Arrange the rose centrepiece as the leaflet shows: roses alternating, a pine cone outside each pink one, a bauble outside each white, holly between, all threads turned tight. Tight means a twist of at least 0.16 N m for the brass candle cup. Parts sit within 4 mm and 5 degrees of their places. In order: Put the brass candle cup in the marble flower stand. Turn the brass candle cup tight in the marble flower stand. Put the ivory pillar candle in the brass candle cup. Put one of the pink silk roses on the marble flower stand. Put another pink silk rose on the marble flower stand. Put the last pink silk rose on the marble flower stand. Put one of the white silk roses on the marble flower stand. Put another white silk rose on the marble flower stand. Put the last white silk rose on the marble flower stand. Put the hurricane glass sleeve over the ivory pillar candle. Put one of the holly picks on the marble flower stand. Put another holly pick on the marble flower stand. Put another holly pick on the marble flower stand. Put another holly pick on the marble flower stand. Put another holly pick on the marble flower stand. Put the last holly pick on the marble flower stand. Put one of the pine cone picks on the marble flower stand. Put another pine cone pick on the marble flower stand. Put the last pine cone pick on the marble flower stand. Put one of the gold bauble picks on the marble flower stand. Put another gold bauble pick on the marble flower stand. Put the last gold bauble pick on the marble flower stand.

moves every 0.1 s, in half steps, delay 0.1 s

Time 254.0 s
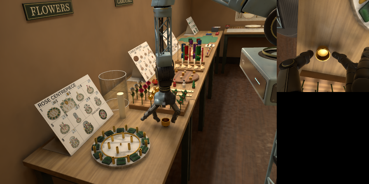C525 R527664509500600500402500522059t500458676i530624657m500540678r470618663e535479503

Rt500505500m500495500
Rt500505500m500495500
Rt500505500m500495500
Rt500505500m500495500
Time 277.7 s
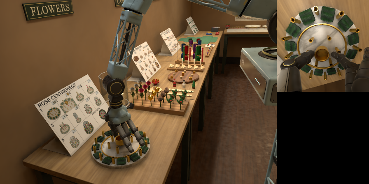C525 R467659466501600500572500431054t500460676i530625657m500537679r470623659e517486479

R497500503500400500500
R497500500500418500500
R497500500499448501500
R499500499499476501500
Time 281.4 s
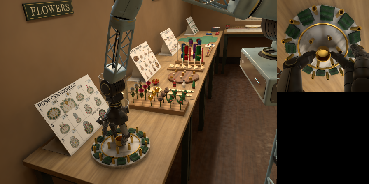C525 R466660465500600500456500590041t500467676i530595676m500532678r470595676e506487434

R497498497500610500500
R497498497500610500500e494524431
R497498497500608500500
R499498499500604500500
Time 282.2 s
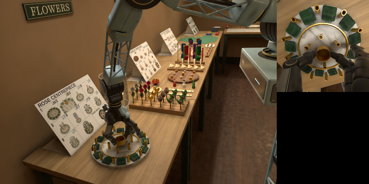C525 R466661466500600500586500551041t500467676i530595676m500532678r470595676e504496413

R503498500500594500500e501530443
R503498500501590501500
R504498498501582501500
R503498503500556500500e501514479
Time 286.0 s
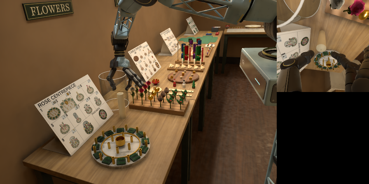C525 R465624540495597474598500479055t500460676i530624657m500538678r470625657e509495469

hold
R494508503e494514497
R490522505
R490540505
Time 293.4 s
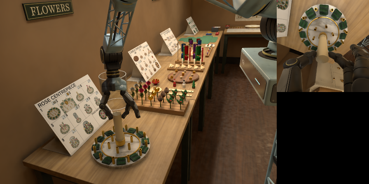C525 R467628466502597475600500508036t500468676i530594676m500528678r470594676e512476420

R500482500t500495500i500504498m500506500r500504498
R502466504499500499500t500492500i500515492m500508500r500514493
R508456524t500494500i500517491r500522488
R517460552500498500500t500497500i500516490m500503500r500520488
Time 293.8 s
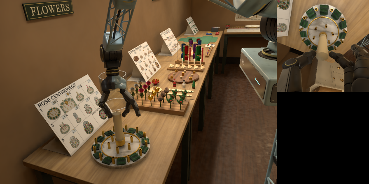C525 R467625467502597474600500508044t500465676i530599674m500532678r470599674e513474419

R526470583500496500500t500501500i500515490m500501500r500515490e501490542
R533482600t500501500i500513490r500509492e496502557
R537494609499494499500r500507494e491512568
R536500611500492500500i500504496
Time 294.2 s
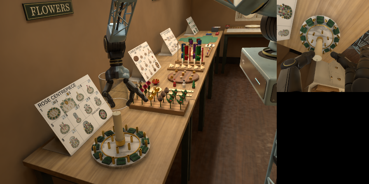C525 R472618483502597474600500510050t500462676i530622660m500535678r470621660e513472431

R536504614500492500500i500504496
R537506612500492500500
R537510612500492500500i500503497
R536512611501490499500i500503497e495532572
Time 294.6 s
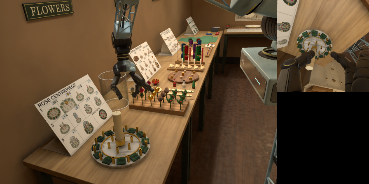C525 R480619506504596474599500516050t500462676i530621660m500535678r470625657e512476447

R536512611501490499500e496536574
R534512609500492500500i500503497e501536575
R536514611501492501500e504534581
R537516612501492501500i500503497e507538580
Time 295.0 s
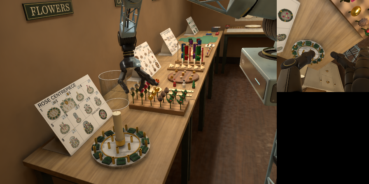C525 R486621526506596474598499522050t500462676i530619662m500535678r470625657e512482459

R536516611501492501500i500503497e509540583
R537516609500492500500i500503497e514542582
R536516611501490501500i500503497e517542582
R536518611501492501500
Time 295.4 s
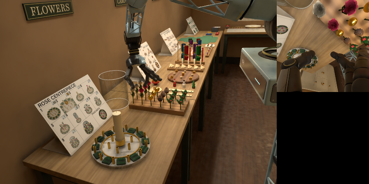C525 R494625551508596475596500528050t500462676i530617664m500535678r470625657e514492480

R536518611501492501500i500505496
R536518611500492500500i500506495
R537522609500492500500
R536524608501494501500i500505496e535562580
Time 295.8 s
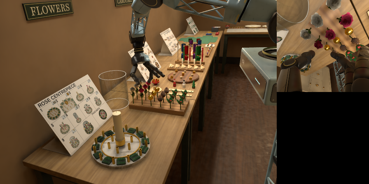C525 R501628573509596475594500534050t500462676i530619662m500535678r470625657e520503497

R533528602501496501500i500505496
R529530588i500505496
R520536560i500503497
R509540531
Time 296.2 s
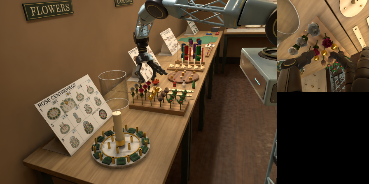C525 R507633591510596475593500537050t500462676i530622659m500535678r470625657e526513509

R502534507
R500524500
R500514500
R500508500
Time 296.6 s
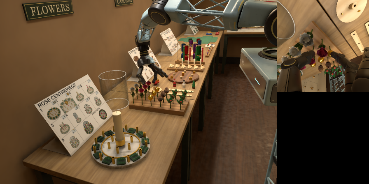C525 R508640595510596475593500537050t500462676i530624657m500535678r470625657e529520514

R499502499
hold
hold
hold
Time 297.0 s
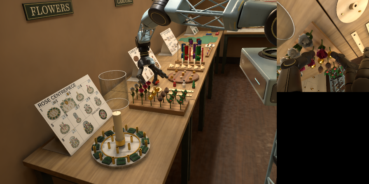C525 R508641595510596476593500537050t500462676i530624657m500535678r470625657e529520513

R494500497t500501500m500498500
R490498496t500505500m500495500
hold
Rt500505500m500495500
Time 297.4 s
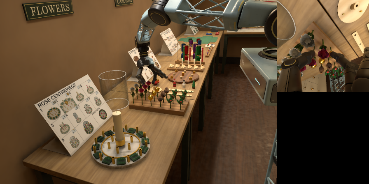C525 R506641594510597476593500537044t500465676i530624657m500532678r470625657e528520513

Rt500505500m500495500
Rt500505500m500495500
Rt500505500m500495500
Rt500501500m500499500
Rt500502499i500498502m500495498r500498502
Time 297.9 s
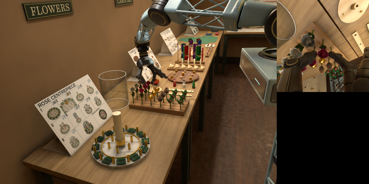C525 R507641594510597476593500537034t500470676i530624657m500528679r470625657e528520513

R500498500t500502499i500493506m500494498r500493506
R500484500t500504499m500493498
R500464500i500492506r500493506
R500438500i500493505m500495499r500493505
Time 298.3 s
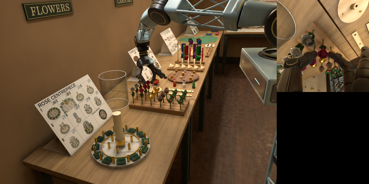C525 R506638594509597476593500537032t500470676i530618663m500526678r470618662e528518513

R500418497i500493505e495446479
R500400494i500493505r500497502e494436475
R498390487r500496503
R496390475500502500500r500495503
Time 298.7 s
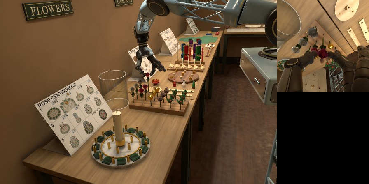C525 R506622594509597476593500536031t500471676i530611668m500525678r470613666e528509509

R496394461
R493408438499504499500
R491424420499506499500
R489452401499506499500e476432414
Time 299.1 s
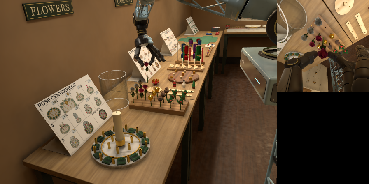C525 R505602584508597476594501534031t500471675i530609669m500525678r470608669e526491500

R487474391499504499500
R484498386498504496500
R484510386499506499500
R483520387499506499500
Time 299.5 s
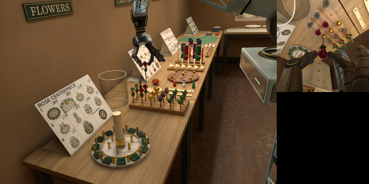C525 R503598563508597476595500531030t500471675i530609669m500525678r470608669e522478483

R480520387499506499500e482474420
R473520389499504499500e482482420
R468520391499504499500
R464520392499504499500
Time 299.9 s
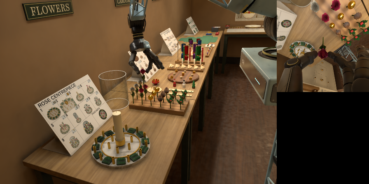C525 R498602541507597475596500527030t500471675i530609669m500524678r470608669e519472466

R463520394500506500500
R457520394500506500500
R453518395500506500500e488496428
R449520400499504499500
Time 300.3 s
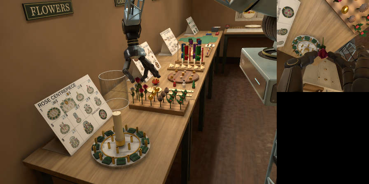C525 R490606519506597475597500523030t500472675i530609669m500524678r470608669e517468452

R448522401500506500500
R445522401
R443522403500504500500
R445526404e488516440
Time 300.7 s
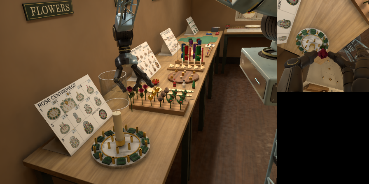C525 R478611497505597475598500519029t500472675i530609669m500524678r470608669e515469436

R448532410500504500500e488520442
R460532429t500503499i500499500e489520459
R473532453e491520478
R485526478499500501500e491516492
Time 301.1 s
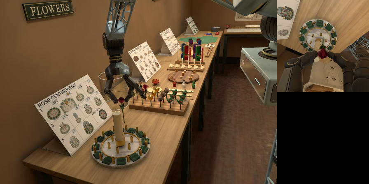C525 R470617482505597475598499518029t500472675i530607670m500524678r470608669e513473427

R494520492m500496499
R499512499
hold
hold
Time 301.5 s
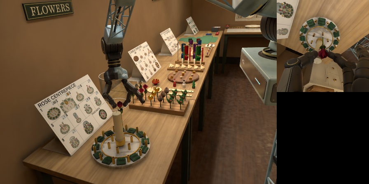C525 R469621480505597475598500518029t500472675i530608669m500524678r470608669e512475427

R501500501
hold
hold
R500500500
R500508500
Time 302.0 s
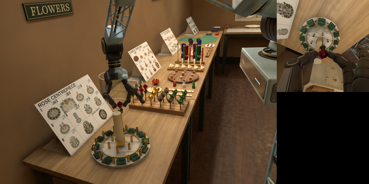C525 R469621481505597475598500518028t500472675i530608669m500524678r470608669e512475427

R499524501
R497534503
R496530502501500499500
R497522500
